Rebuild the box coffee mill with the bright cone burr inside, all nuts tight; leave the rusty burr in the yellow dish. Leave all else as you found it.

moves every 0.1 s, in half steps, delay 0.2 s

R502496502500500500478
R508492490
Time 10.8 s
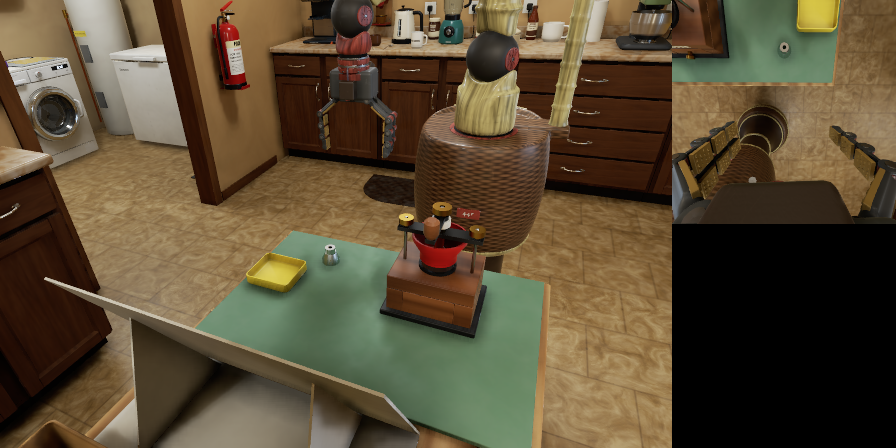C530 R509587480500600500408500538132e573450526

R517482470
R531470445
R542458423
R548450411500502500500
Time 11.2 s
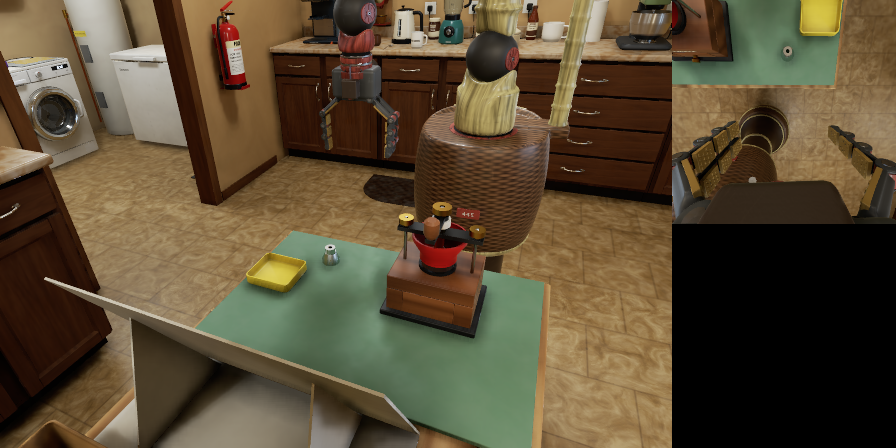C530 R512584474500600500408500538123e575449525

R550446407
R550446407
R550448407
R550448405498502500500
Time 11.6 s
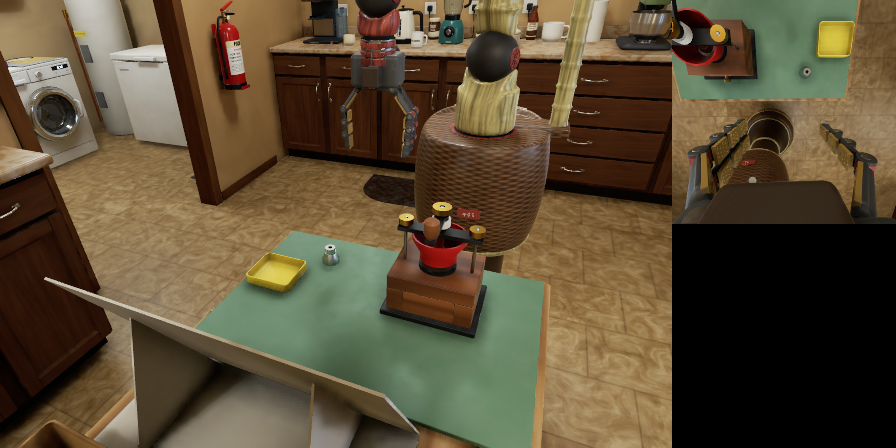C530 R521574455500600501408499539110e579448521

R550450405
R550454403
R550458403
R550466403498502498500
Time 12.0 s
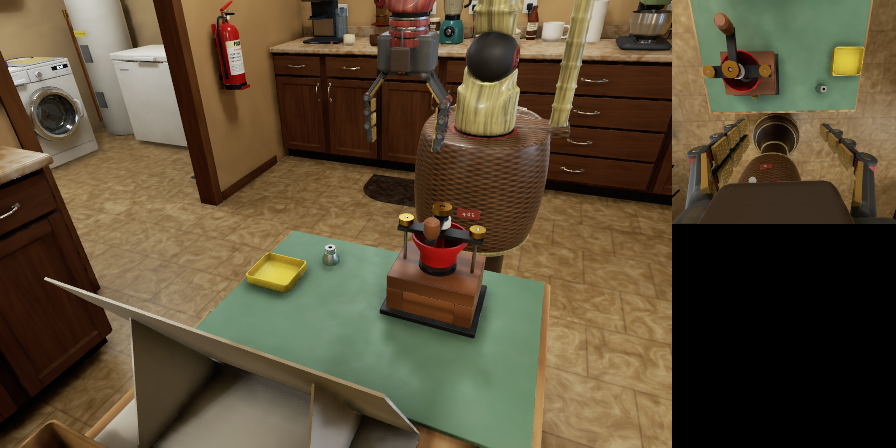C530 R532564435499600501408499540110e581449514

R550472403
R546480411
R540488425
R529494445
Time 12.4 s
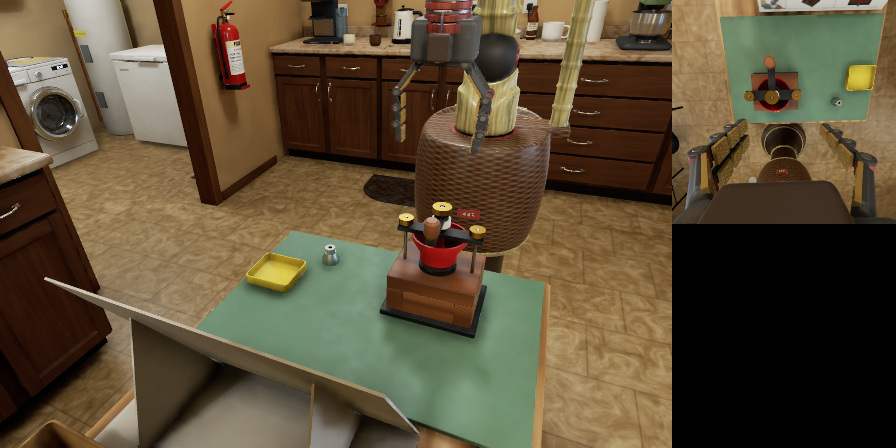C530 R542559415499600501409499541110e582452504

R517498468
R508498486
hold
hold
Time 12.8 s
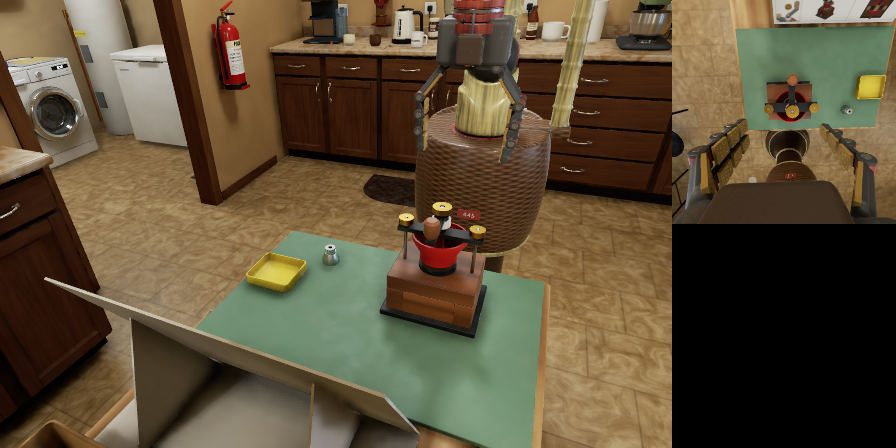C530 R547558406500600501409499541110e582454498

hold
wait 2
R498496504
hold
hold
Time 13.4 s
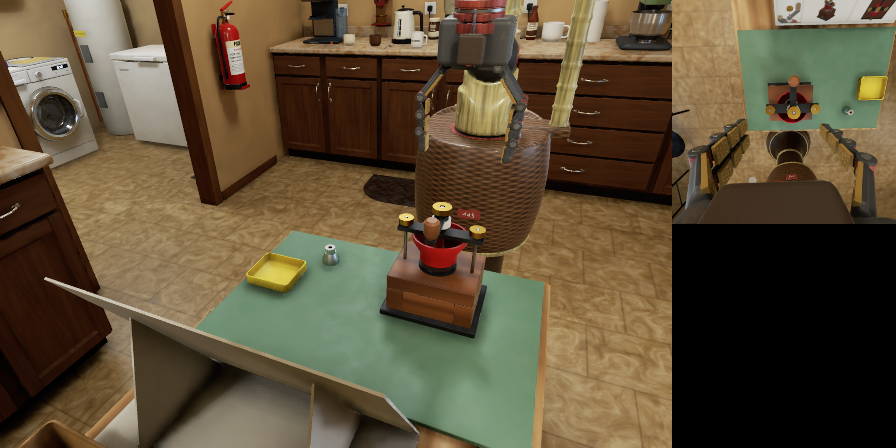C530 R547558406500600500409500541110e582454498

R498496504500502500500
R498496504
R496502504500500500460
R492520506500500500460
R486542508500500500460
R480568510500502500500
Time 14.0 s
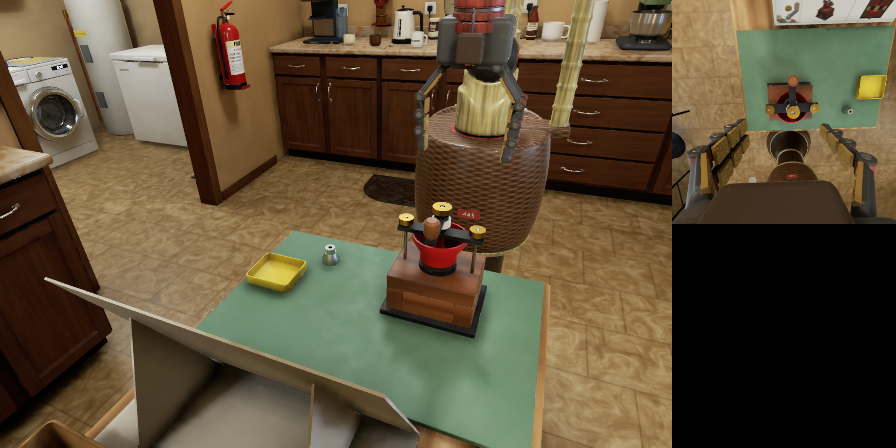C530 R546559406500600500409500541110e581454498

R474582511498502500460
R478578510498502500460
R486562508500502500460
R494542506500500500460
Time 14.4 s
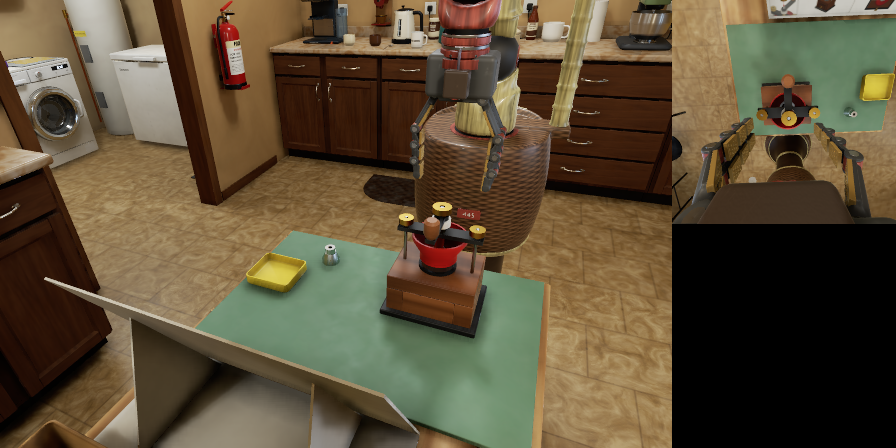C530 R542574407500600500410500543086e578458493

R498526504498500500460
R500508502498500500460
R498498502500500500467
hold
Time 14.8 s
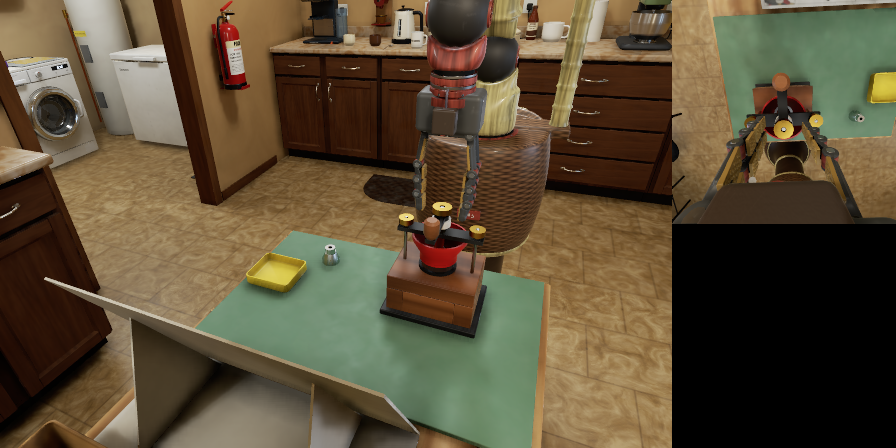C530 R541583408500600500410500543045e576460491

hold
hold
R500498502498460500500
R500498502498418500500
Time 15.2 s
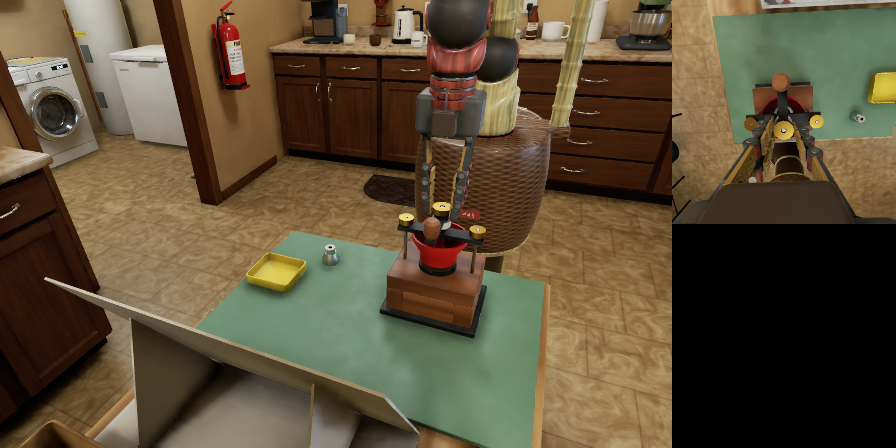C530 R541582408500600501410500543030e576461491

R500496504500398500500
R500496504500396500500
R500496504500398500500
R500496504500398500500
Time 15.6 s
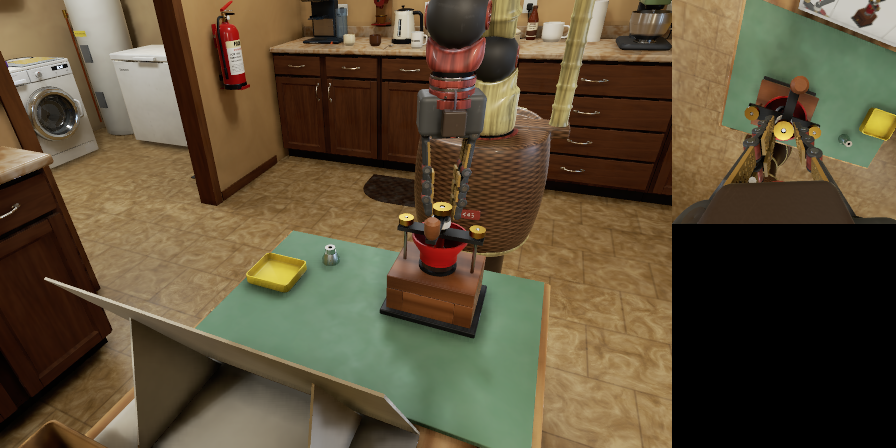C530 R541582408500600500401500490029e576460491

R500496504500398500500
R500496504500398500500
R500496504500398500500
R500496504500398500500
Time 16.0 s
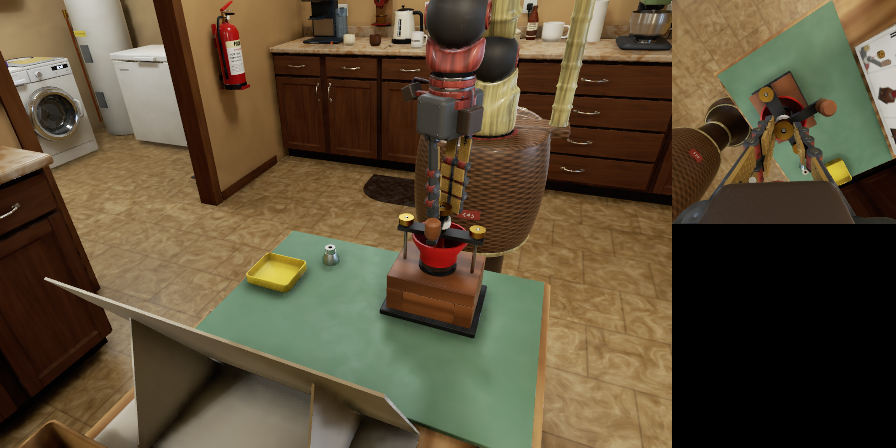C530 R541582408500600500433500426029e576460491

R500496504500398500500
R500496504500398500500
R500496506500396500500
R500496506500398500500
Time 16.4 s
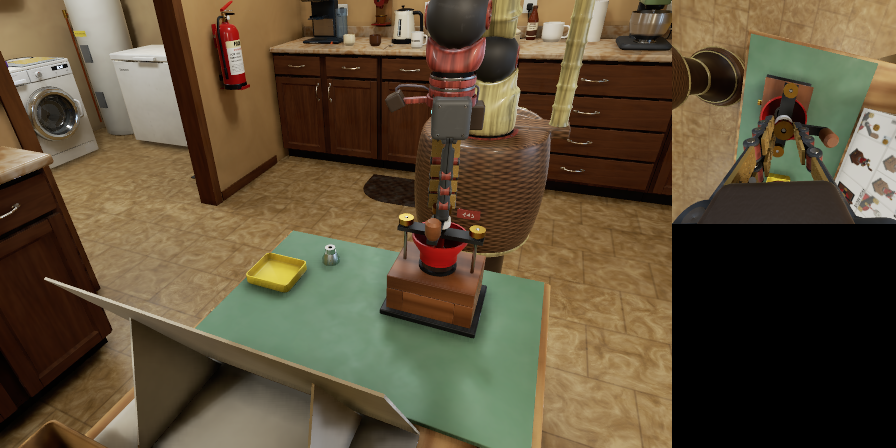C530 R541582407500600500508500400029e576460491

R500496506500408500500
R500496506500420500511
R500496506502440500500
R498496506502462500500
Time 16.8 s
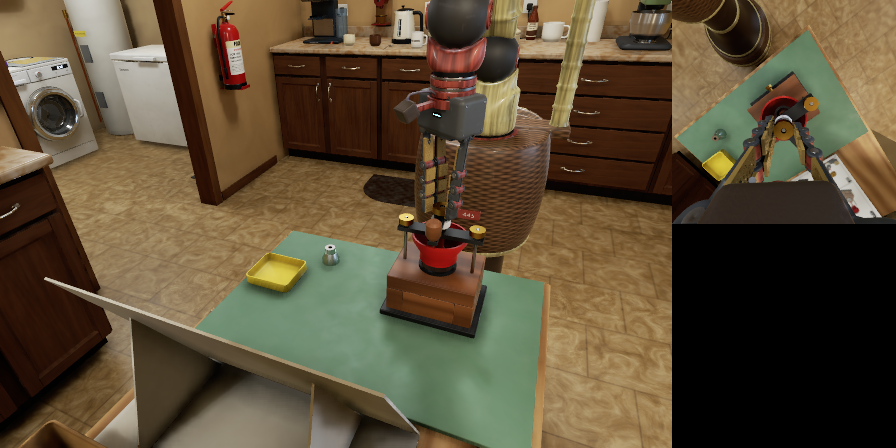C530 R541582407500600500563500422029e577460491

R498496506500482500500
R498496506500494500500
hold
hold
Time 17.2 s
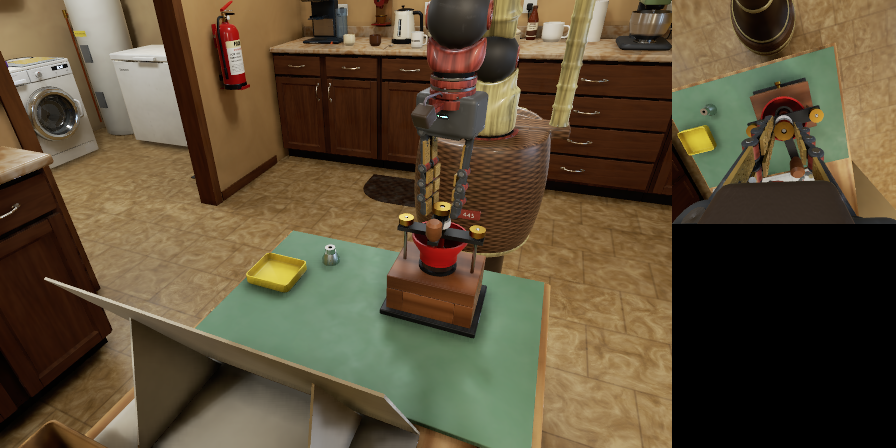C530 R541582408500600500580500440038e577460492

hold
hold
R500496502
hold
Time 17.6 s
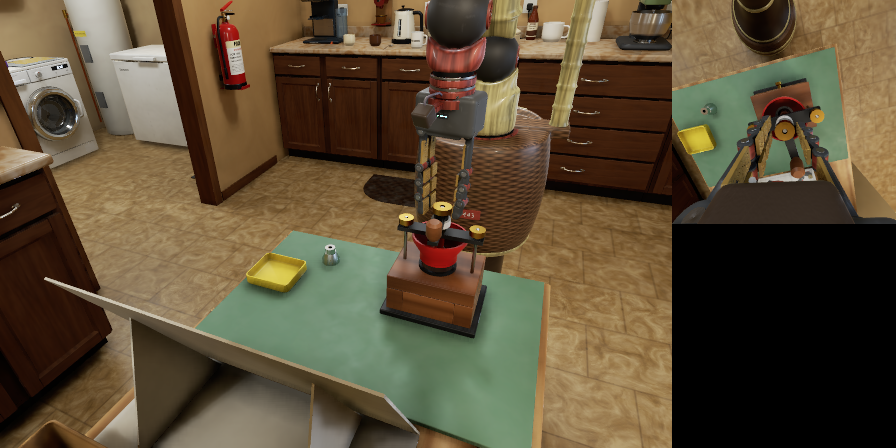C530 R541582408500600501580500440041e576461491

hold
R500498504500546500500
R500498504500592500500
R500496502500616500500
R498496502498616500500
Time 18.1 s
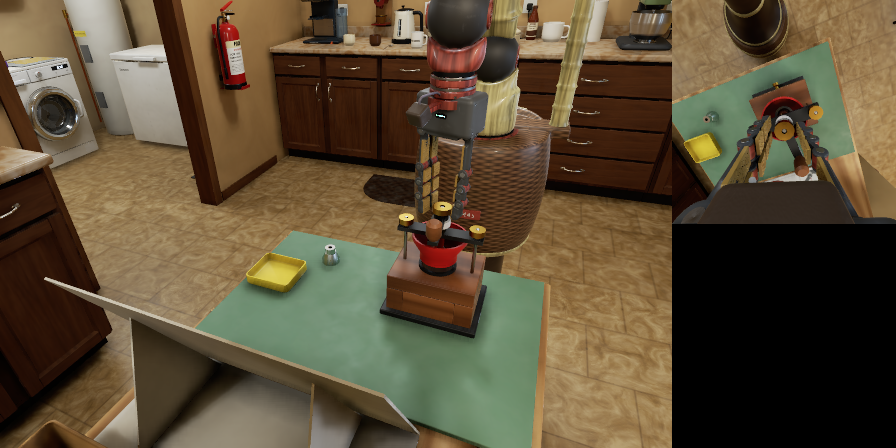C530 R541582408500600501558500418040e576461491

R498498502498616502500
R498498504500618500500
R500496502500618500500
R500496502500616500500
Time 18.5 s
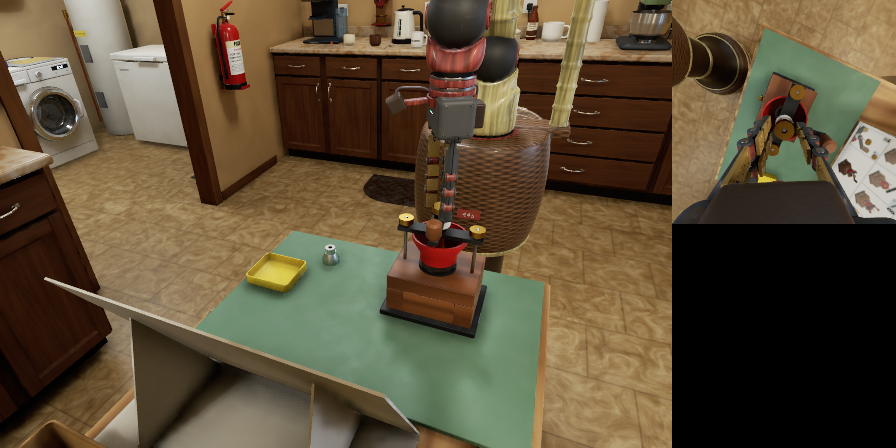C530 R541582408500600500478500402040e576461491

R500498504500616500500
R500498504500616500500
R498496504500618500500
R498496502500618500500
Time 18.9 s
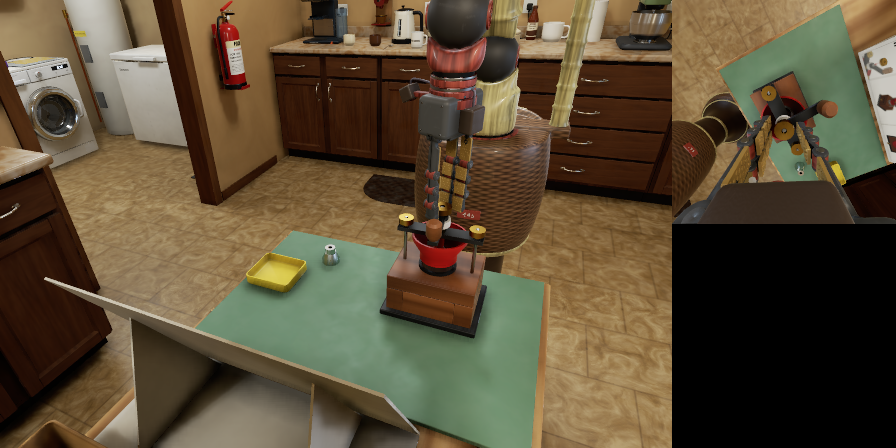C530 R541583408500600500413500451040e576461491

R498496502500616500500
R500498502500616502500
R500498504500616502500
R500496504500616500500
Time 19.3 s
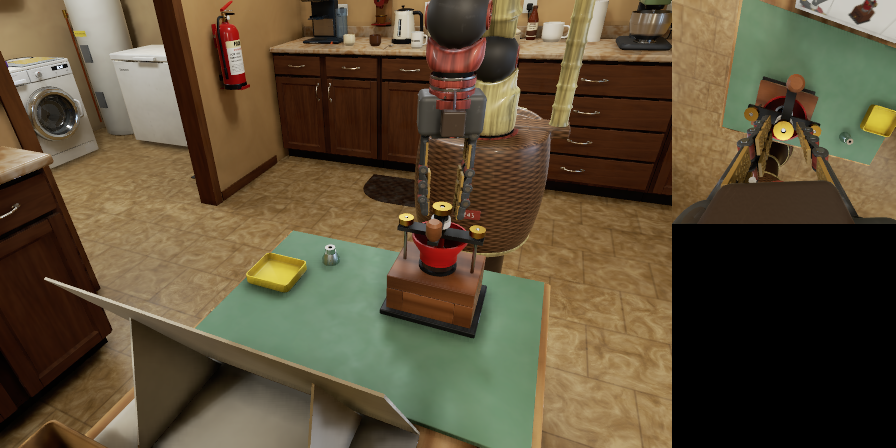C530 R541582408500600500405500532040e577461491

R500496504500616500500
R498496502500618500500
R498498502498618500500
R498498502498616502500
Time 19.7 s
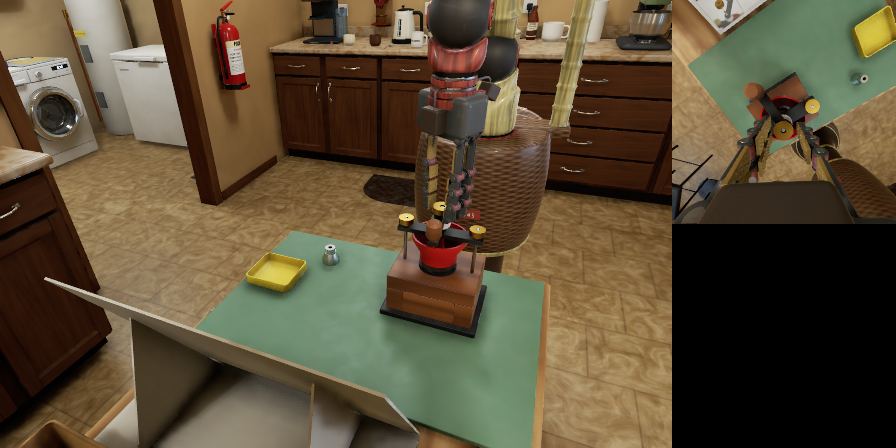C530 R541582408500600501460499592040e576461491

R500498504500616502500
R500496504500616500500
R500496502498618500500
R500496502498618500500
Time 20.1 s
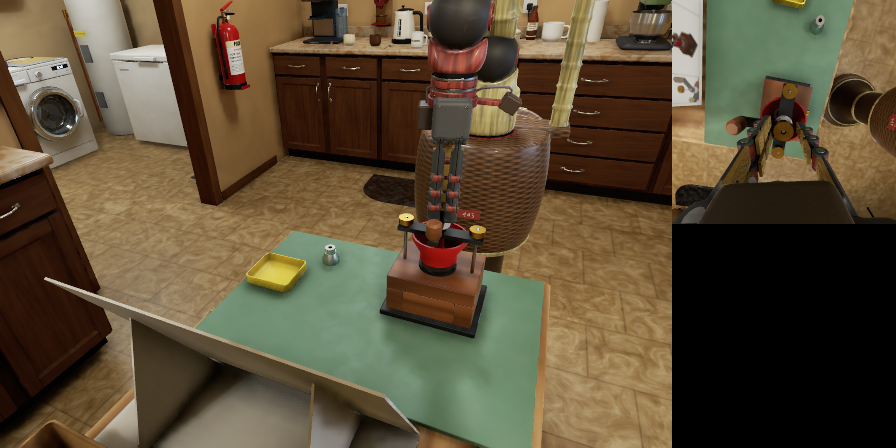C530 R541583408500600501541499591040e576461491

R500498504500616500500
R500498504500614500500
R498498502500602500500
R500496502500584500486
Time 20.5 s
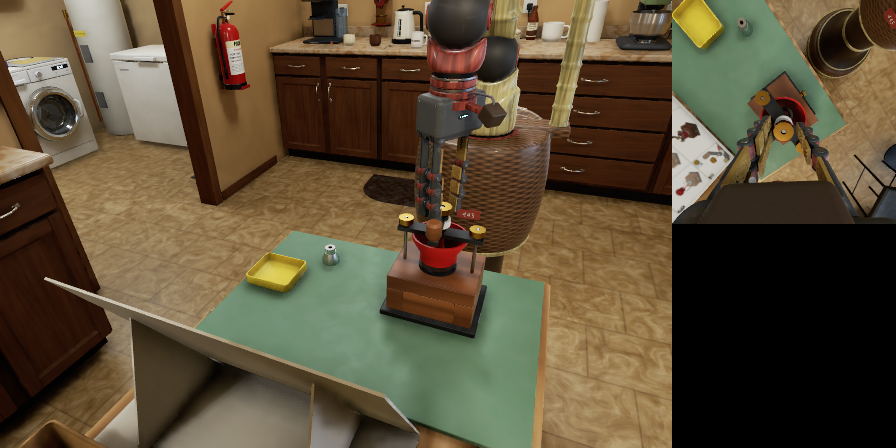C530 R541583408500600501595499531040e576461491

R500496502500560500500
R500496502500538502500
R500496502500518502500
hold
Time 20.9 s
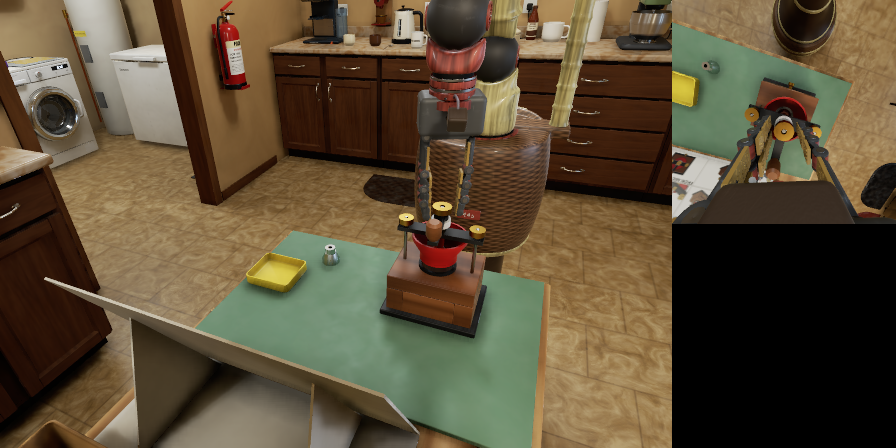C530 R541583408500600501599500485037e576461491

hold
hold
R498498502498500500495
hold
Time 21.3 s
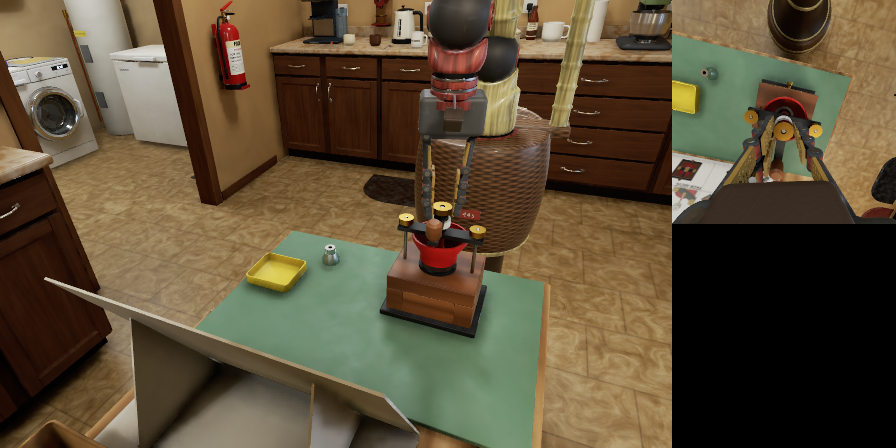C530 R541583408500600501598500483030e576461491

hold
R498496502500454498500
R498496502500406498500
R498496502500384498500
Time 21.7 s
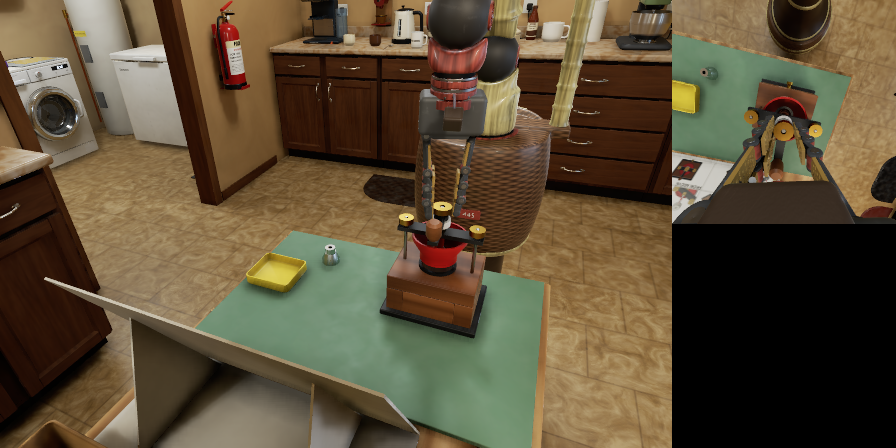C530 R541583408500600501600500503030e576461491

R498496502500382498500
R498496502500382498500
R500496502500382498500
R500496502500382498500
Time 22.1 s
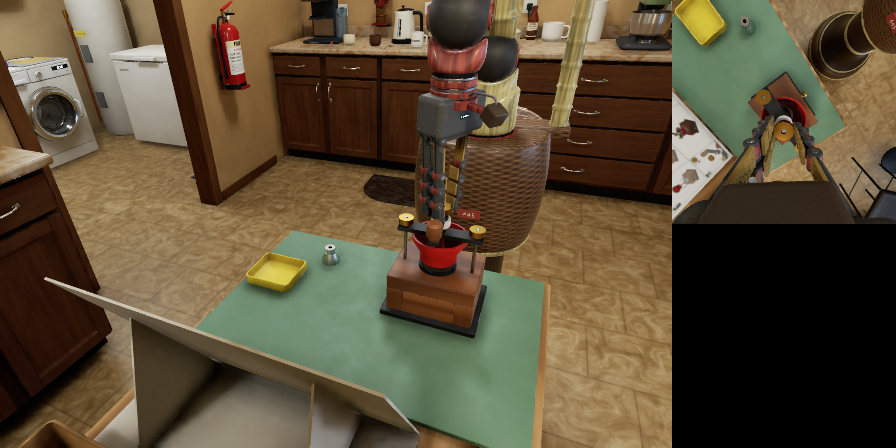C530 R541582408500600501564500576030e576461491

R500496502500384498500
R500496502500384498500
R500496502502382500500
R500496502502382500500
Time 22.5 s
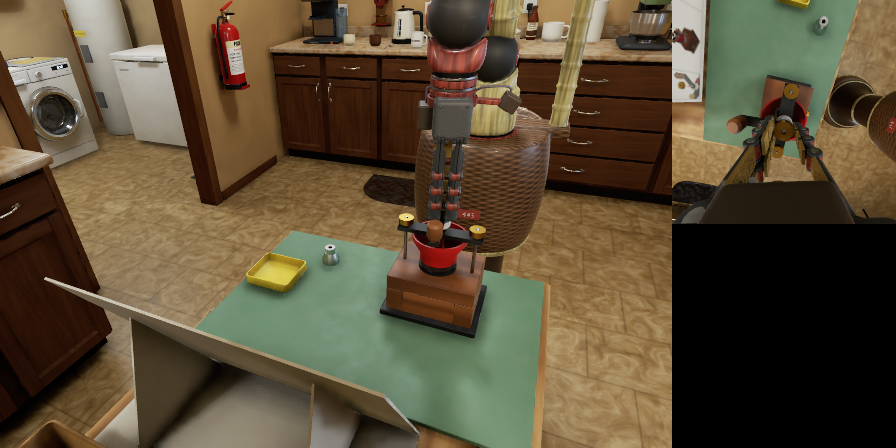C530 R541582408500600500497500600030e577461491

R500496502502382498500
R500496502500384498500
R500496504500384500500
R500496504500382500500
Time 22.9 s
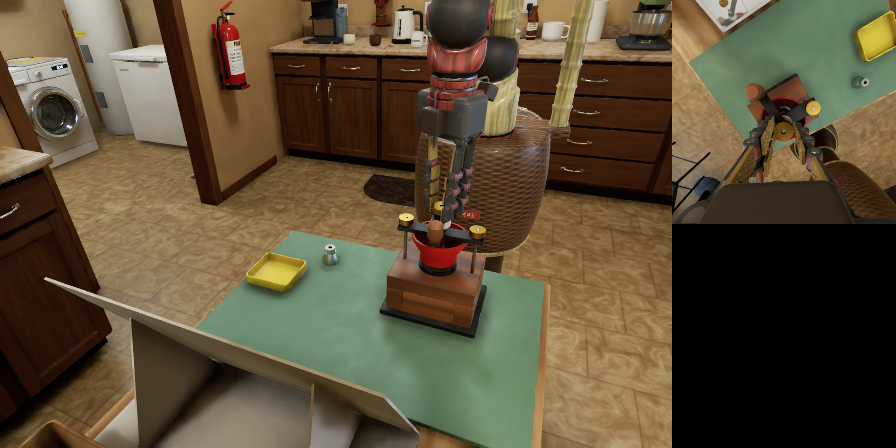C530 R541582408500600500424500565030e576461491

R500496504500382500500
R500496504500382500500
R500496504502384500500
R500496504502384500500
